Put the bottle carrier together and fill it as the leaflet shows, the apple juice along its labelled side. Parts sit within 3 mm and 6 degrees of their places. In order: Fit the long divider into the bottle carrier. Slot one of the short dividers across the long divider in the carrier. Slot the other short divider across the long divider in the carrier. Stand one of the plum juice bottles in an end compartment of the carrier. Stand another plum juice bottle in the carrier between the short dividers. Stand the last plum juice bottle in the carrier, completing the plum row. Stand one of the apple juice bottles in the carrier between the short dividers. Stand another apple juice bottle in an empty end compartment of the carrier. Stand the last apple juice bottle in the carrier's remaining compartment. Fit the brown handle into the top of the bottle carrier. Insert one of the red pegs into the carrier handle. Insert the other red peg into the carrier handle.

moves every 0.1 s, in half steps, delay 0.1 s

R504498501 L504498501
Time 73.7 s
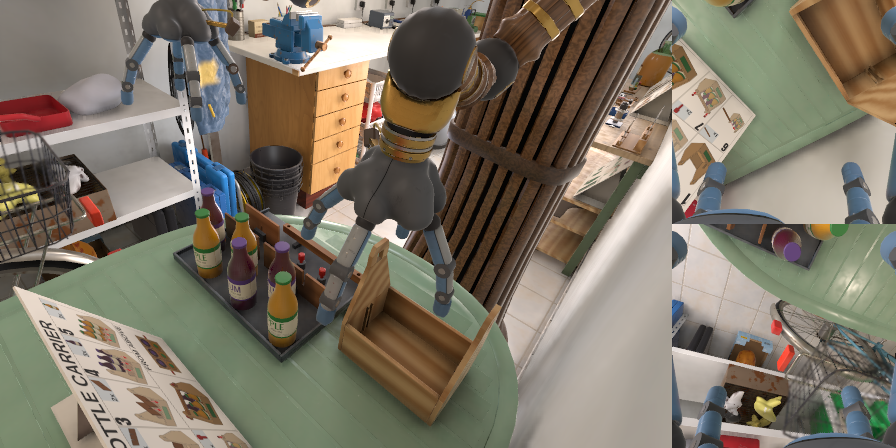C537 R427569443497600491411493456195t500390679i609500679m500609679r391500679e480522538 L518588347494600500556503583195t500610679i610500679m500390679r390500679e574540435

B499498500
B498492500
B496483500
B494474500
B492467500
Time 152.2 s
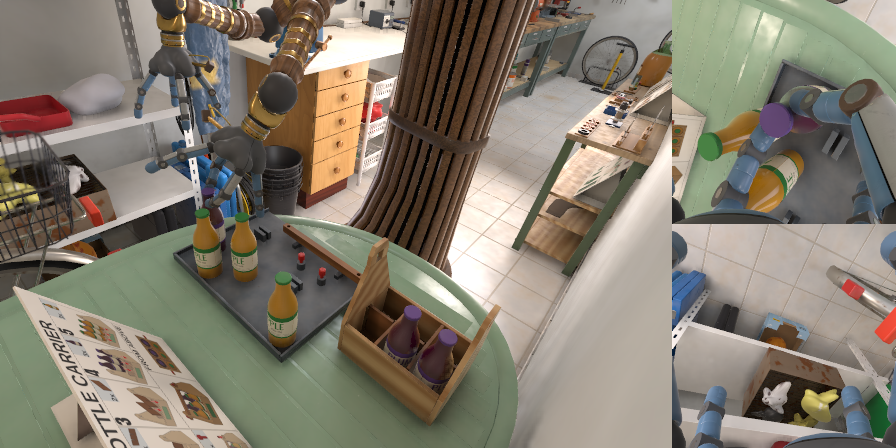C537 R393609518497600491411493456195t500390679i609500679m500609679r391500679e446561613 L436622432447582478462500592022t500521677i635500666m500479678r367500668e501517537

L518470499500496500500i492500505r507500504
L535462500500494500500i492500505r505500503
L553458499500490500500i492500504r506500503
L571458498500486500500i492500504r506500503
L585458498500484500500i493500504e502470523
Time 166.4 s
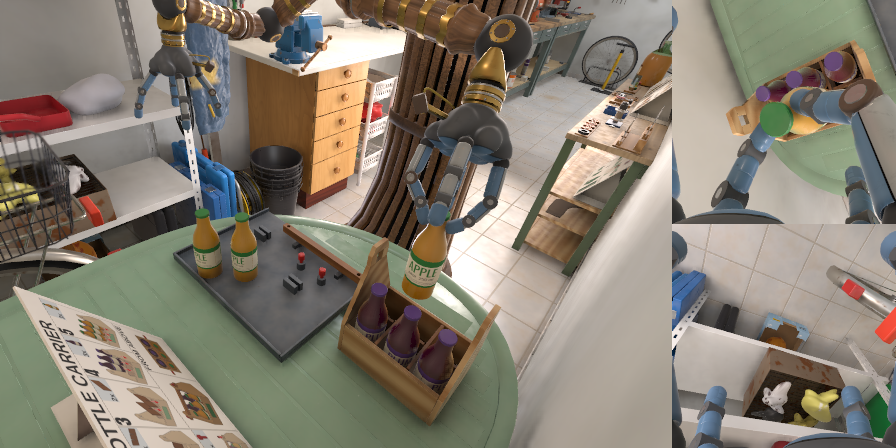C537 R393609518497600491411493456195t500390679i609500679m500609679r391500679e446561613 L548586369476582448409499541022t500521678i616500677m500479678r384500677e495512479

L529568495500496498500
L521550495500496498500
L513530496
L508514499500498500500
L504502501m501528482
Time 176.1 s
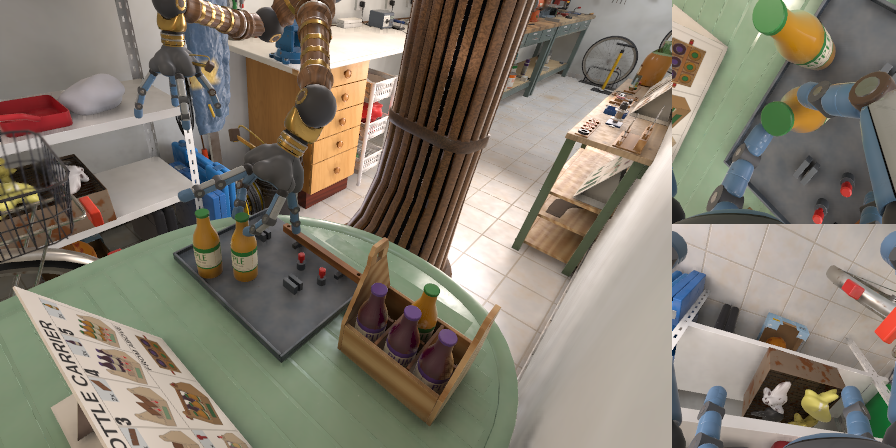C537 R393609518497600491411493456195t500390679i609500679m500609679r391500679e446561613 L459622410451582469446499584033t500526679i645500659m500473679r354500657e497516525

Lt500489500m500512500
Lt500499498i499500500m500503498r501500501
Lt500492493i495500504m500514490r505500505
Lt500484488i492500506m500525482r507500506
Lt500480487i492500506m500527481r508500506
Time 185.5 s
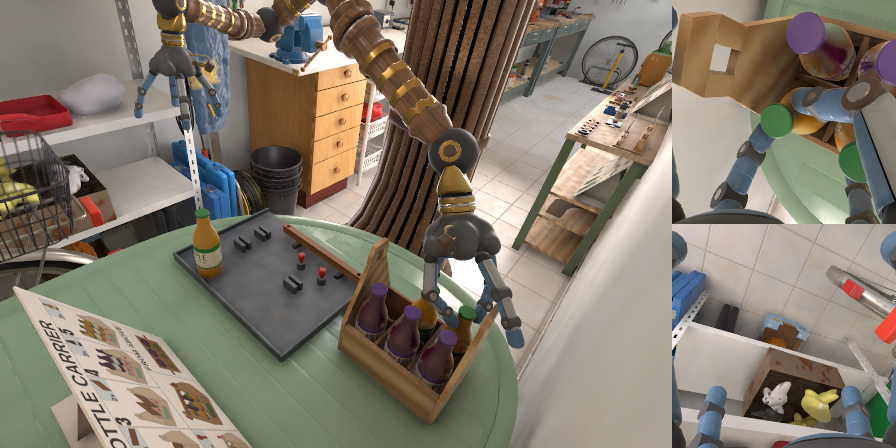C537 R393609518497600491411493456195t500390679i609500679m500609679r391500679e446562613 L565622355517582445405500470028t500524678i616500677m499476678r384500677e499510464

Lt500506501i517500491m501492500r481500489
Lt500505501i517500490m501494501r480500488
Li516500490r482500488
L504494501i513500490r487500491
L504484499t500501500i510500492
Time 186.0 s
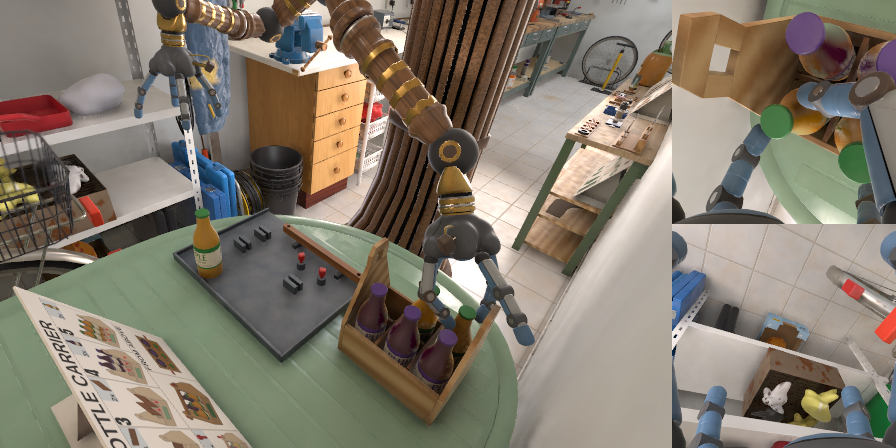C537 R393609518497600491411493456195t500390679i609500679m500609679r391500679e446562613 L565622355517582445405500470041t500530679i641500662m500469679r358500661e499510464

L502474500i505500496r496500496
L495466503i503500497
L480458509500506500500i505500496
L458450519500514498500
L439446526500522500500
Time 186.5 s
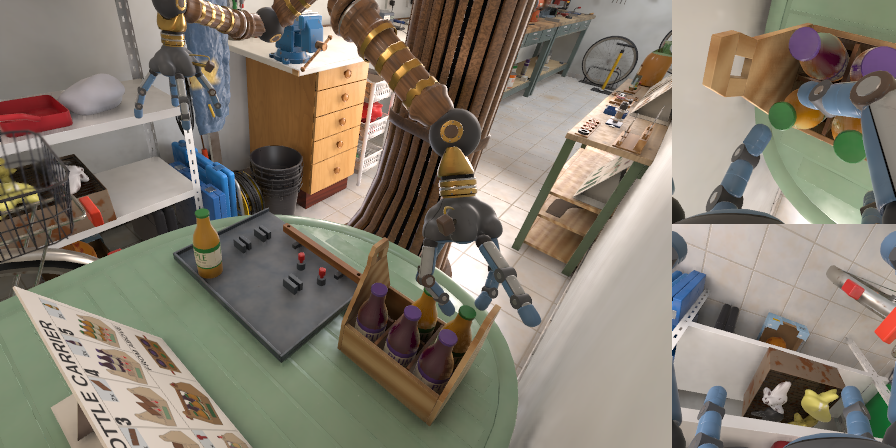C537 R393609518497600491411493456195t500390679i609500679m500609679r391500679e446562613 L560612357514582444403500475042t500531679i645500658m500469679r355500658e496503469

L426444530500526500500r499500500
L419448533500528500500
L415452533500530500500
L414460532500530500500
L412468532500530500500
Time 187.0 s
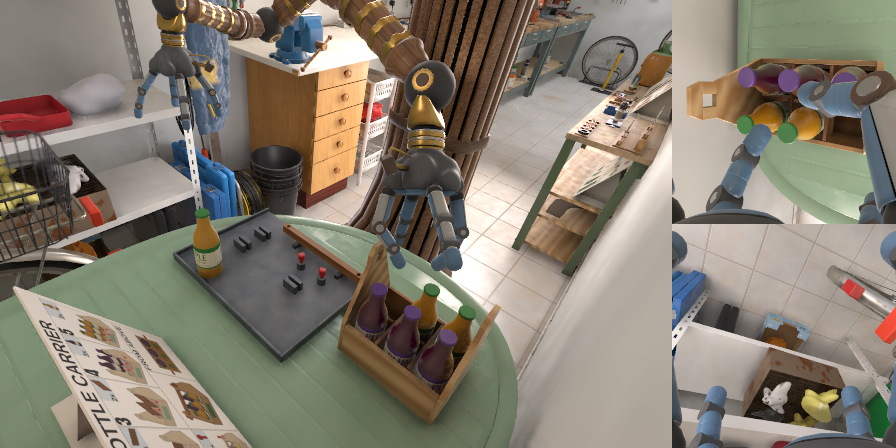C537 R393609518497600491411493456195t500390679i609500679m500609679r391500679e446562613 L536598367499582442400501503042t500531679i646500658m500469679r354500657e491495489

L409476534500532500500e495484554
L409486537502532502500
L408496539502530502500
L408504541500530502500
L408510541500530500500
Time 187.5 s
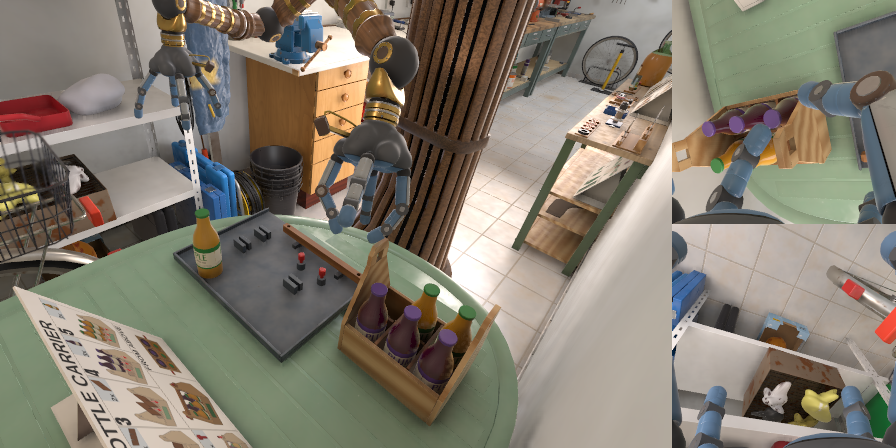C537 R393609518497600491411493456195t500390679i609500679m500609679r391500679e446561613 L509595378482582445405501532042t500531679i646500658m500469679r354500658e491494506

L410518544500530500500
L412520544500530502500e504516535
L412522544500530502500e505518529
L412524542502530502500
L412524544502530500500
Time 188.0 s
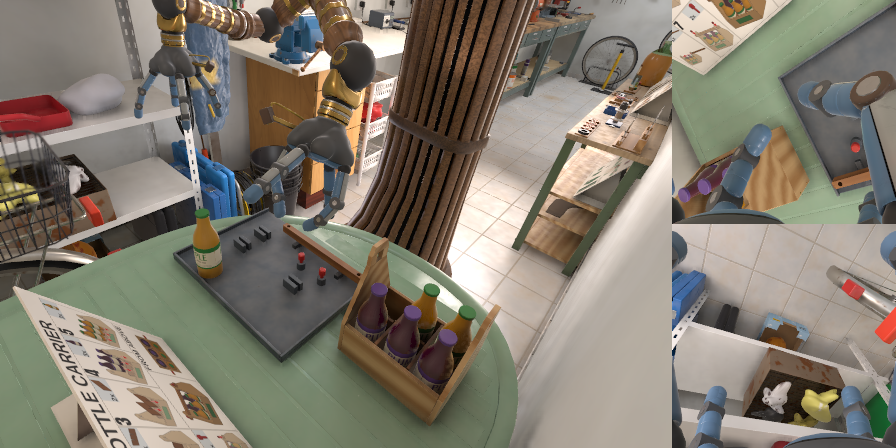C537 R393609518497600491411493456195t500390679i609500679m500609679r391500679e446562613 L483600391467582453418501558042t500531679i646500658m500469679r354500658e492499517

L414524544500530500500
L414524544500530502500
L414526544500530502500
L412526544500530502500e505522507
L414524540502528502500e502516498
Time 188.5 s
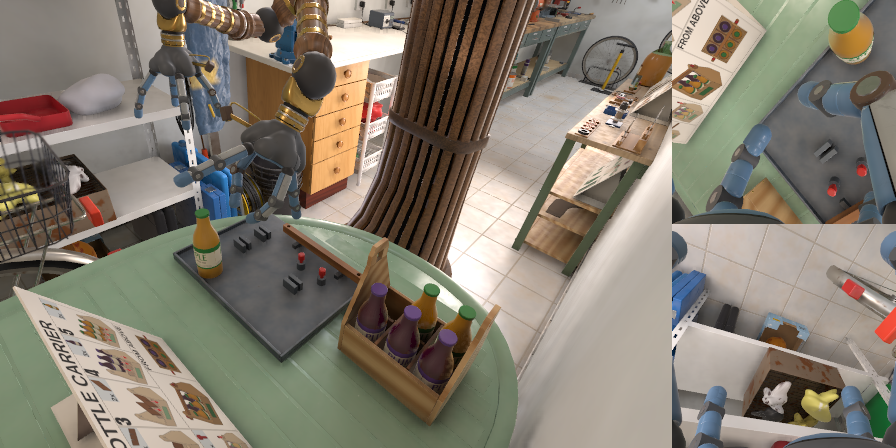C537 R393609518497600491411493456195t500390679i609500679m500609679r391500679e446562613 L457608404456582464438501578042t500531679i646500658m500469679r354500658e494506524

L420524539502526502500e503518496
L436520534500522502500
L458510523500516502500
L478504511500508502500
L493502503
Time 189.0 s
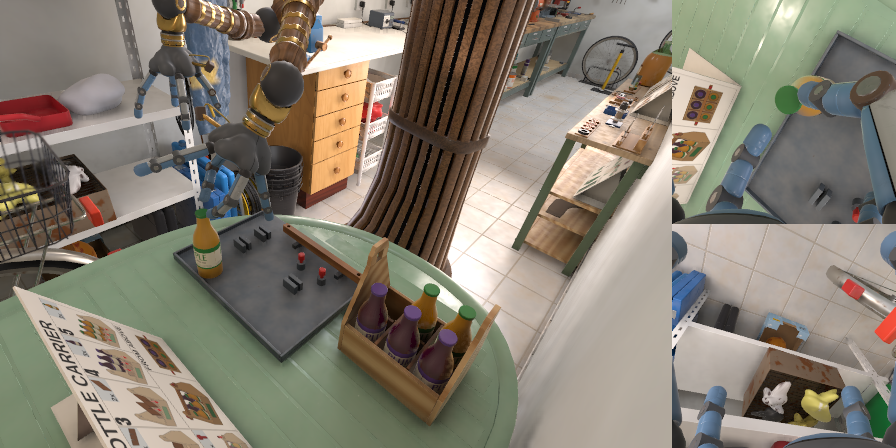C537 R393609518497600491411493456195t500390679i609500679m500609679r391500679e446562613 L441613412450582472452501588042t500531679i646500658m500469679r354500658e495509524

L502500500502502500500
hold
hold
L496508497
L492518497500500502500
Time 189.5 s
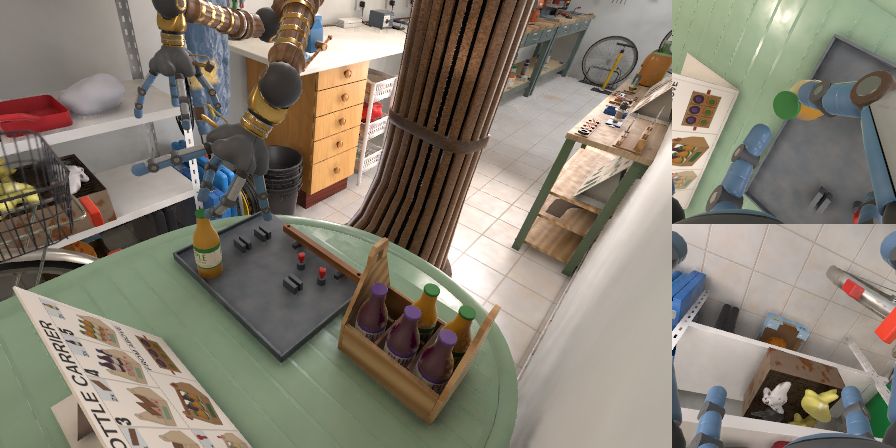C537 R393609518497600491411493456195t500390679i609500679m500609679r391500679e446562613 L440614412450582473453500588042t500531679i646500658m500469679r354500658e495510523

L493526495
L497530495
L500528498
L502520500
L502510500502502500500
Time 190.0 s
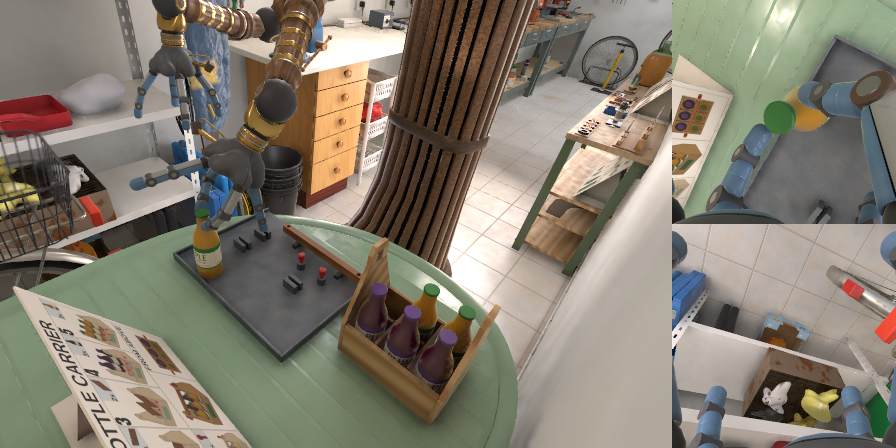C537 R393609518497600491411493456195t500390679i609500679m500609679r391500679e446562613 L438621411449582473453500588042t500531679i646500658m500469679r354500658e496515521

hold
hold
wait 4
L504496499
hold
hold
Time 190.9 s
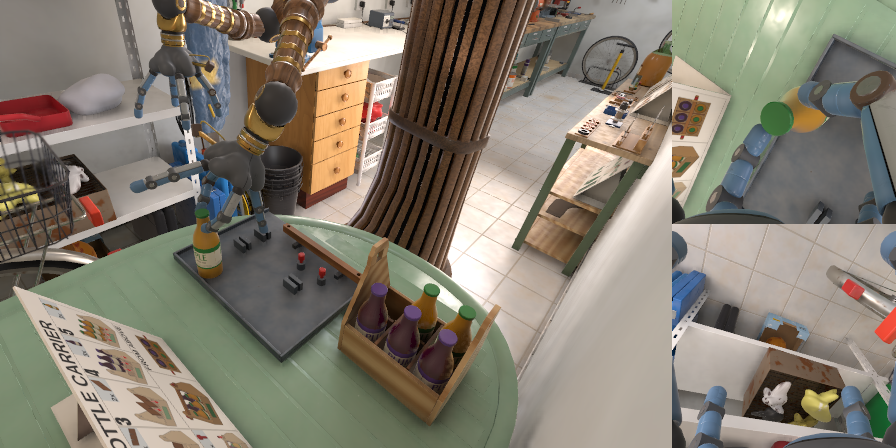C537 R393609518497600491411493456195t500390679i609500679m500609679r391500679e446562613 L439621411449582474454499589042t500531679i646500658m500469679r354500658e496515520

hold
Lt500495500m500506500
Lt500489500m500511500
Lt500489500m500512500
Lt500489500m500512499
Lt500496497i498500501m500508495r501500501
Lt500488491i495500505m500520487r504500504
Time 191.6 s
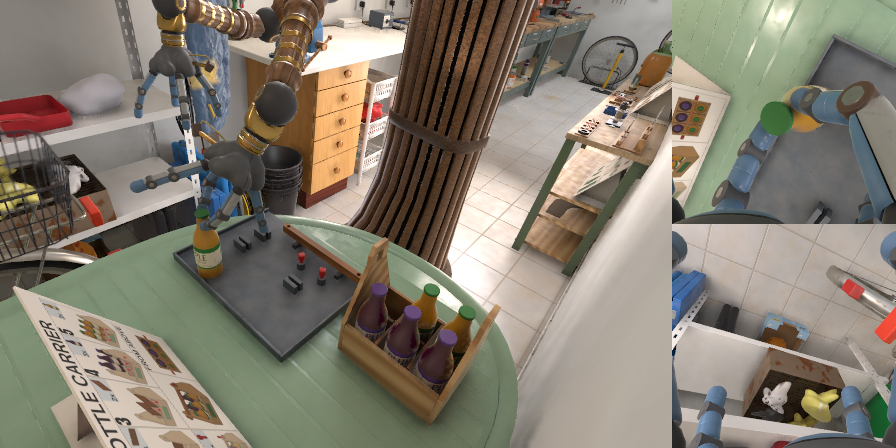C537 R393609518497600491411493456195t500390679i609500679m500609679r391500679e446562613 L439621411449582474454499589024t500521680i646500658m500477681r354500658e496515520

Lt500481486i492500506m500530479r508500507
Li492500506r509500507
L502494500t500480488i492500506m500529481r508500507
L504488501i492500505r508500506
L510480500i492500505r508500505e496488497
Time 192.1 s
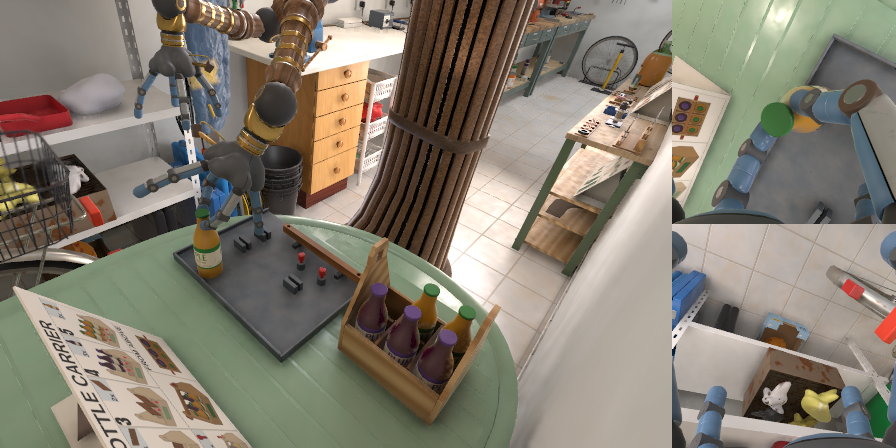C537 R393609518497600491411493456195t500390679i609500679m500609679r391500679e446562613 L439622411449582474454499589022t500521678i635500666m500479678r365500666e496515520

L522474500500502502500i492500505r508500505e498488502
L543466499500506502500i492500505r506500504e499492504
L565462497500508500500i492500505r507500504e500496502
L584462494500510500500i491500504e499498496
L599464492500512500500i492500504r503500502e499504492
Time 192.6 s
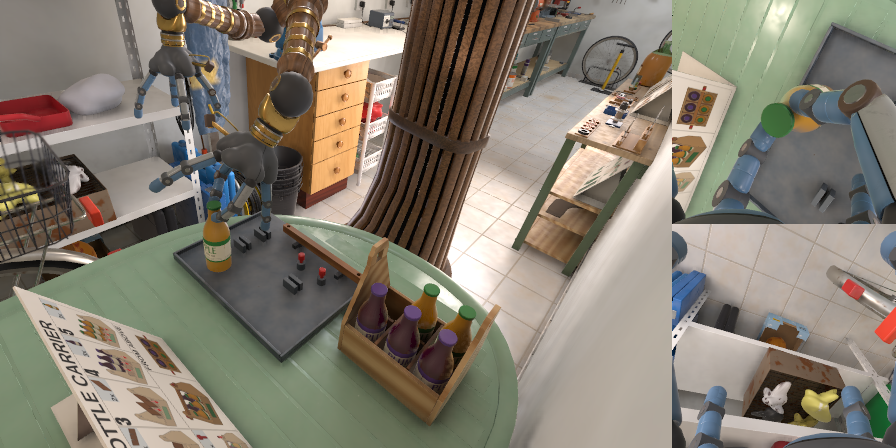C537 R393609518497600491411493456195t500390679i609500679m500609679r391500679e446561613 L450614411448582476458500591022t500521678i623500674m500479678r376500674e496513522

L607464491500514500500i494500503r503500501e499508484
L609464492502514500500
L609464492502514500500
L607464491500514500500r503500501
L609466492500516500500r504500502e500520451
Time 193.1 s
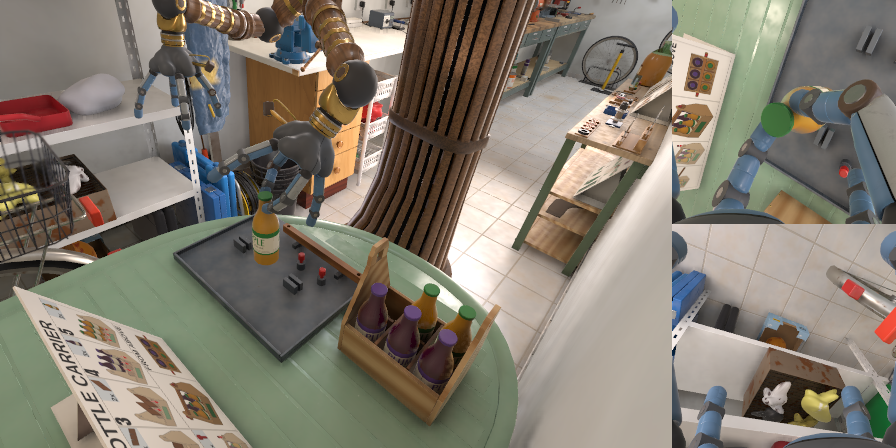C537 R393609518497600491411493456195t500390679i609500679m500609679r391500679e446562613 L478604409445582482470500595022t500521678i616500677m500479678r380500675e496517517

L609466492502516500500e500520439
L609466490502514500500e503526434
L609466490502514500500e506528428
L609466490502516500500e508524416
L611468488502516500500e503496395
